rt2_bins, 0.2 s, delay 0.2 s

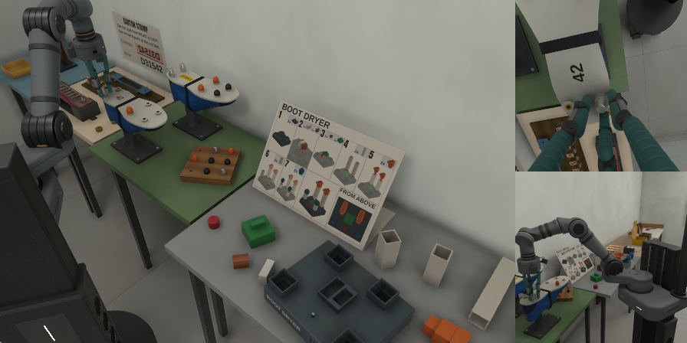R 574 -215 248, -1 -1 -100, -91 42 1, 30. Base. Camera -899 -469 992, 75 -16 -65, -24 -97 -4

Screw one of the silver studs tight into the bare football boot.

0 129 128 128 127 128 133 219 128 128 128
